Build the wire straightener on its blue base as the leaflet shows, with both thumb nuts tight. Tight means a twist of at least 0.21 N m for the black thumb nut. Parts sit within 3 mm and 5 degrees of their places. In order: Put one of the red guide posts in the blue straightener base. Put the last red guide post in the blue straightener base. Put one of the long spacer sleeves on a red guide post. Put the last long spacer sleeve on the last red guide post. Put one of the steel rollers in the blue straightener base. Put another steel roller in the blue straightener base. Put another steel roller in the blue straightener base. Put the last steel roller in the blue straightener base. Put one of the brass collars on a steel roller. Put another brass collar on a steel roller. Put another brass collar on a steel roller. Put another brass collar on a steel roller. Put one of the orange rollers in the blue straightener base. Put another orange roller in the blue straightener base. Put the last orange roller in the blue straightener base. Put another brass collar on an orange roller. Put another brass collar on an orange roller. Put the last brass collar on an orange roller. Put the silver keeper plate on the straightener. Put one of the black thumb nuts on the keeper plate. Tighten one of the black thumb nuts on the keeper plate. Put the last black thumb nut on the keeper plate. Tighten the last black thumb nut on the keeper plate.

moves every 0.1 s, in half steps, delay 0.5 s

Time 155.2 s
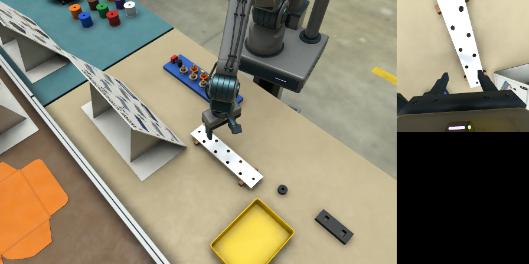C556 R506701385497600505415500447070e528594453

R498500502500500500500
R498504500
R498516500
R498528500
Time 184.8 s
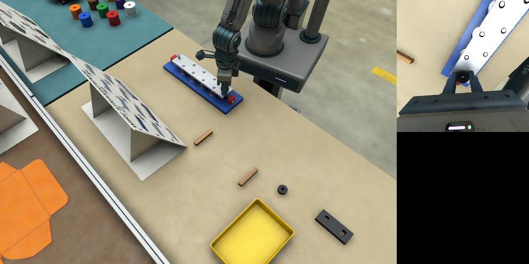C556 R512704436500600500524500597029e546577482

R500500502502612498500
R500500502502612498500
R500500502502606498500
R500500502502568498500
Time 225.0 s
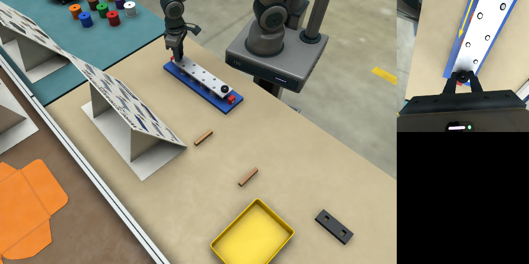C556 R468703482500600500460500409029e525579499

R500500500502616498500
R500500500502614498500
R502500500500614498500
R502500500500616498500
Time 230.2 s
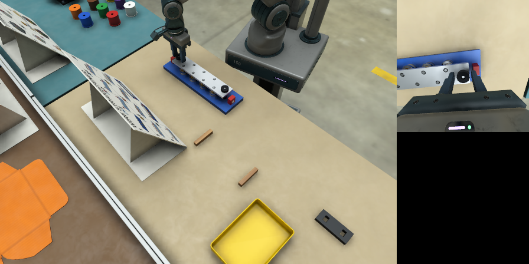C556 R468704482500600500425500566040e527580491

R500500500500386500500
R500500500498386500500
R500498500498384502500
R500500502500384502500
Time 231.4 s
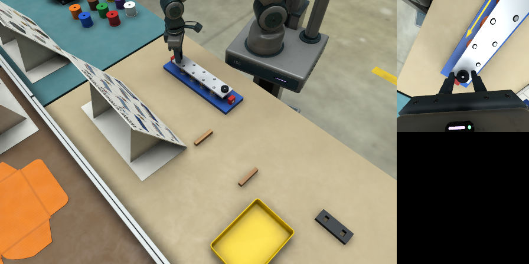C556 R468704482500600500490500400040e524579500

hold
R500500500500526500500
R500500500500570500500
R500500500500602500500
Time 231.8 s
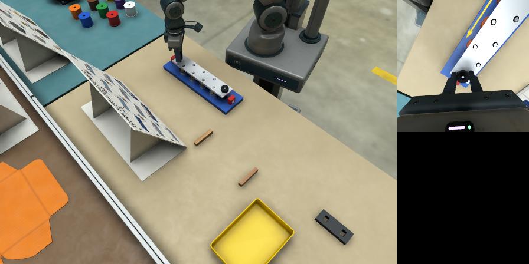C556 R468704482500600500491500400029e524579500

R500500500500614500500
R500500500500616500500
R500500500500616498500
R500500500500616498500
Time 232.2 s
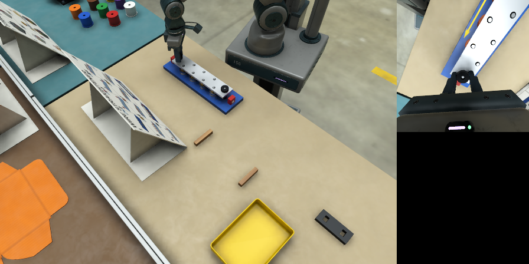C556 R468704482500600500478500403028e525579500

R500500500502616498500
R500500500502616498500
R500500500502614498500
R502500500500614498500
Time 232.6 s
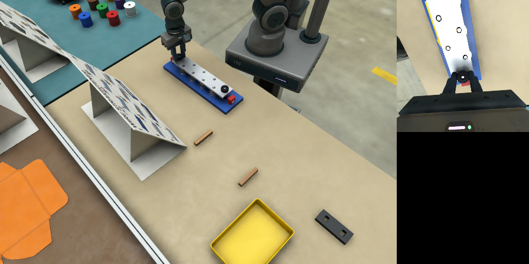C556 R468704482500600500413500450028e525579497

R502500500500616498500
R502500500500616496500
R502500500500616496500
R502502500500614498500
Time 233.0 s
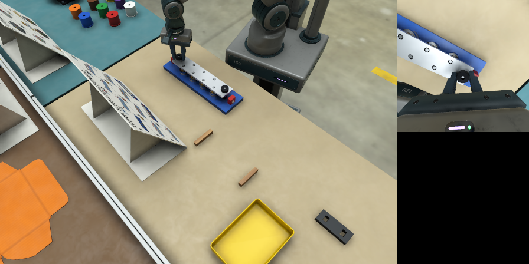C556 R468704482499600500405499531028e526579494

R502502500500616498500
R502502500500616498500
R502502498500616498500
R502502498500614498500
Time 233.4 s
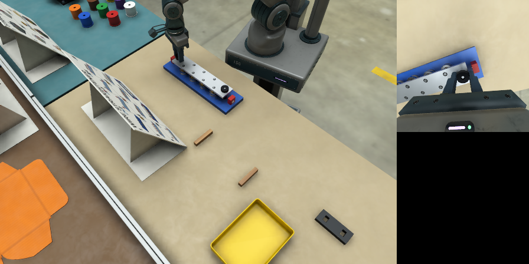C556 R468704482499600500459499591028e527580490

R502502498500614498500
R502502498500616498500
R502502498500616498500
R502502498500616498500
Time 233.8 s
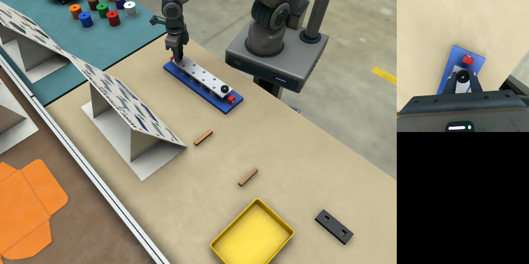C556 R468704482499600500541500591028e528580487

R502502498500614496500
R500502498500614496500
R500504498500616496500
R500504498500616498500
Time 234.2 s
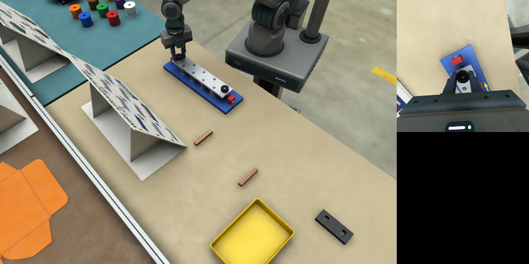C556 R468704482499600500595501531028e529581482

R500504498500616498500e505520447
R500504498500616496500
R500504498500616496500
R500504498500590496515
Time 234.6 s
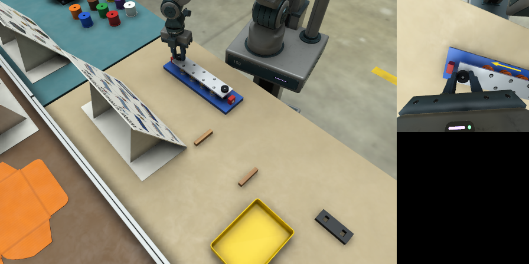C556 R468704482499600500587501450028e530582476

R500504498500546498512
hold
hold
R500502500500474500500
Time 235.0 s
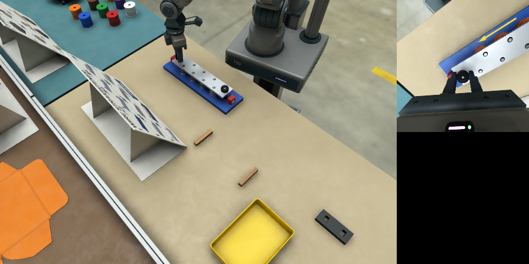C556 R468704482499600500520500402028e532586466

R500502500500430500500
R498500500498396502500
R498500500498384502500
R500500500498384502500
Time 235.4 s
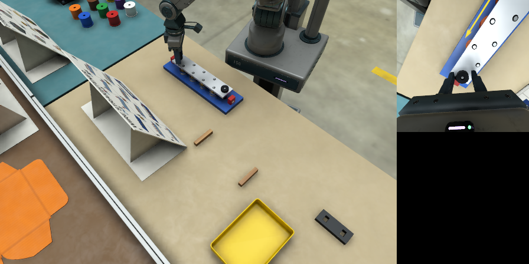C556 R468704482500600500490500401040e532589460

R500500500498384502500
R500500500498384500500
R500498500498384500500
R502500498498384500500
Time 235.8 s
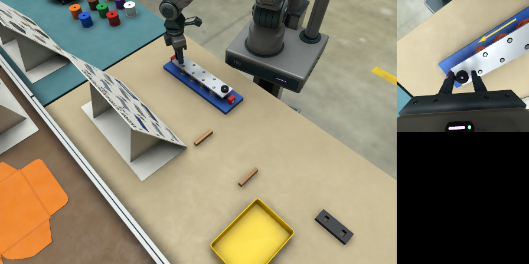C556 R468704482500600500541500409040e531586465

R506500495498384502500
R500500500500386502500
R498500500500386500500
R500498500500386500500
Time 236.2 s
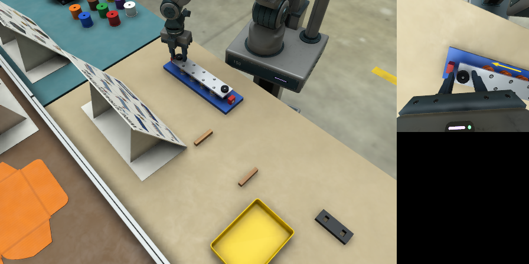C556 R467704482500600500595500470042e530583475

R500498500498384500500
R500500502498384500500
R500500500498384502500
R500500500500386502500
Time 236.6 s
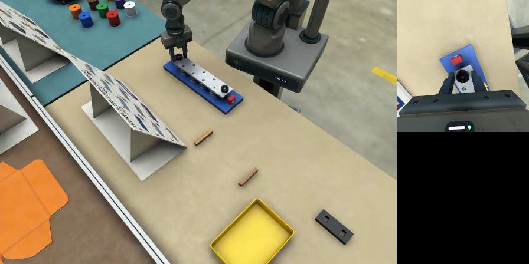C556 R468704482500600500586500551040e529581481

R500498500500386502500
R500500500500386500500
R500500500500384500500
R500500500500410500460
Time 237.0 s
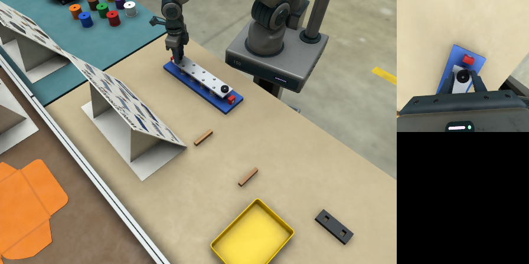C556 R468704482500600500519500598040e527580486

R500500500500454500500
hold
hold
R502500500500526500500
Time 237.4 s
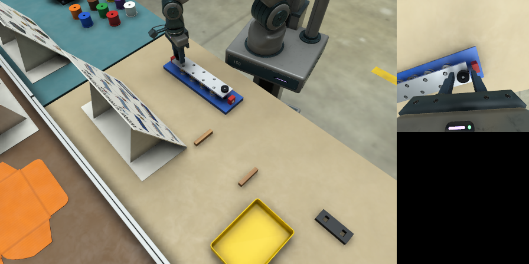C556 R468704482500600500440500580040e527580490

R502500500500570500500
R502500500500602498500
R502500500500614498500
R502500500500614498500
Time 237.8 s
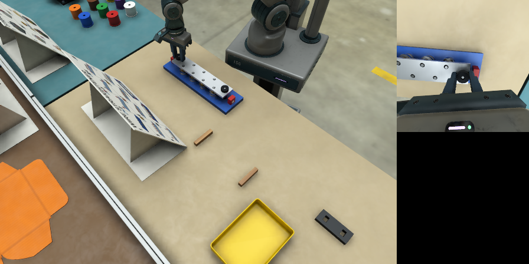C556 R468704482500600500418500558029e526580492

R502502500500614498500
R502502500500614498500
R502502498500614498500
R502502498500614498500
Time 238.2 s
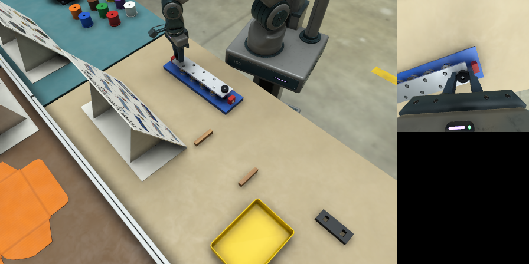C556 R468704482500600500459500591029e527580490

R502502498502614498500
R502502498502614498500
R502502498500614498500
R502502498500614498500
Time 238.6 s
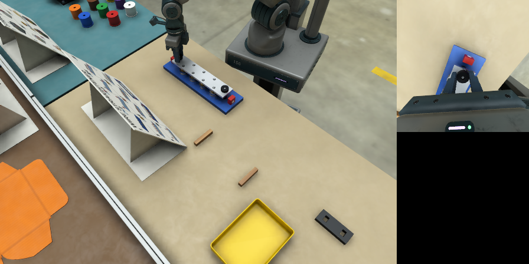C556 R468704482500600500539500592029e528580487

R500502498500616498500
R500502500500592498500
R500502500500548498500
R502502500
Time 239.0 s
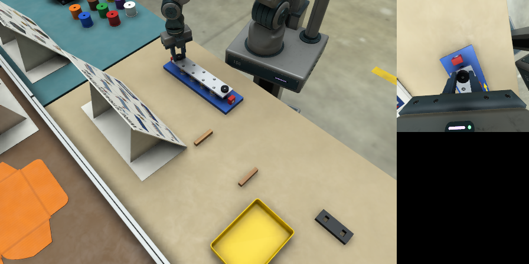C556 R468704482499600500594500534029e529581482

hold
hold
R502502500500502498515
R502502500500502498512
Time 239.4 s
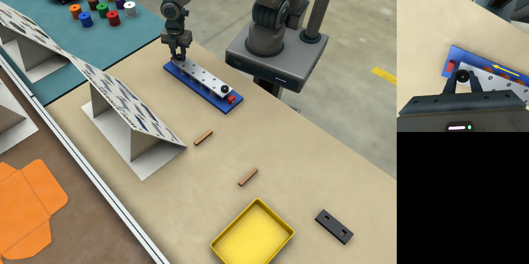C556 R468704482499600500594501466029e530582476

hold
hold
R500490500
R500470502
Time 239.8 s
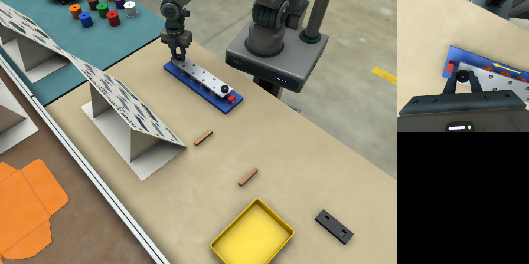C556 R468704482500600500593500464029e530582476

R502440502500500500530
R510412503
R525398506
R539400510
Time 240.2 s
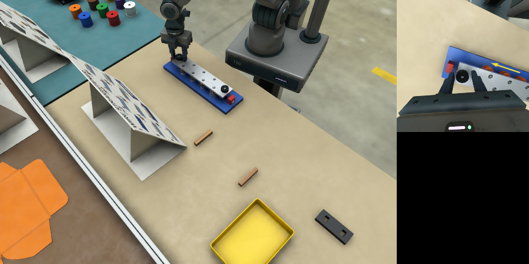C556 R468704482500600500593500463040e529582476

R541418512
R535442511502498500500
R523468508
R510486503
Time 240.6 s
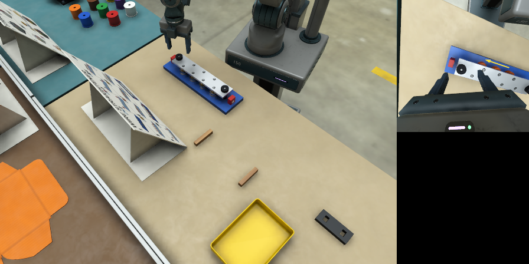C556 R469690482500600500593500463070e537578483

hold
R500500498
hold
hold
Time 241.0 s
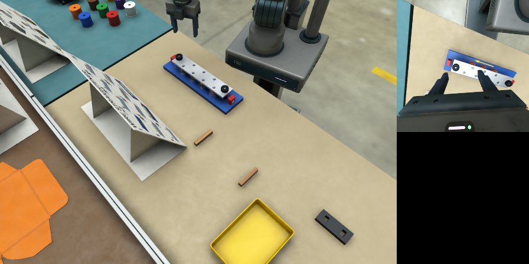C556 R477674484499600500593501463070e550574507

hold
hold
hold
hold
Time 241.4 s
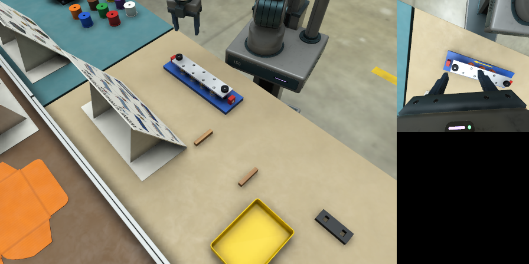C556 R478674485500600500593500463070e552574510

hold
hold
hold
hold
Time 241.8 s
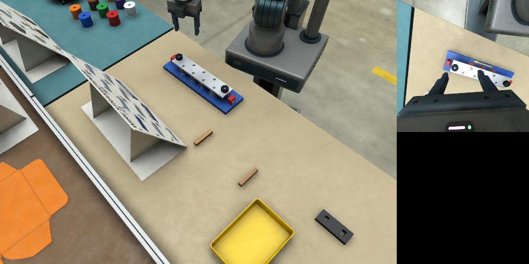C556 R478674484500600500593500464070e552574510

hold
hold
hold
hold
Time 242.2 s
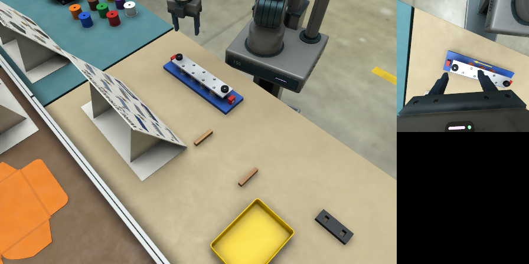C556 R478674484500600500593500464070e552574510

done
